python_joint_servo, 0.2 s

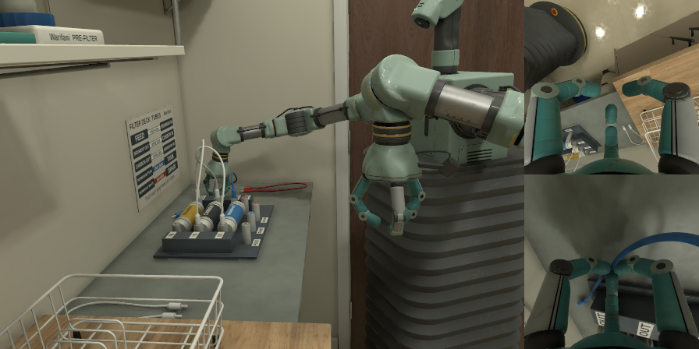R joints 62 56 -61 51 94 -84 -106, 573 -601 30, 22 -12 -97, -52 82 -22, 6, tips 0 -10 134, 10 6 134, -10 6 134. L joints 94 70 -75 113 -132 136 66, 405 384 253, -1 -1 -100, 31 95 -1, 32, tips 0 24 133, 21 -13 132, -21 -13 133. Torso joints 444. Base. Camera 777 1004 552, -23 -93 -27, -96 26 -6
right.servo_j([1.084, 0.976, -1.066, 0.884, 1.640, -1.458, -1.857])
right.gripper.move(0.006)
right.move_thumb(0.000, -0.010, 0.134)
right.move_index(0.010, 0.006, 0.134)
right.move_middle(-0.010, 0.006, 0.134)
left.servo_j([1.633, 1.223, -1.301, 1.973, -2.297, 2.366, 1.144])
left.gripper.move(0.032)
left.move_thumb(0.000, 0.024, 0.133)
left.move_index(0.021, -0.013, 0.132)
left.move_middle(-0.021, -0.013, 0.133)
torso.move(0.444)
base.move(0.000, 0.000, 0.000)

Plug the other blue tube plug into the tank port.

right.servo_j([1.082, 1.041, -1.073, 0.972, 1.651, -1.502, -1.697])
right.gripper.move(0.000)
right.move_thumb(0.000, -0.004, 0.130)
right.move_index(0.002, 0.001, 0.129)
right.move_middle(-0.002, 0.001, 0.128)
left.servo_j([1.634, 1.224, -1.301, 1.974, -2.296, 2.367, 1.145])
left.move_index(0.021, -0.012, 0.132)
left.move_middle(-0.021, -0.012, 0.133)
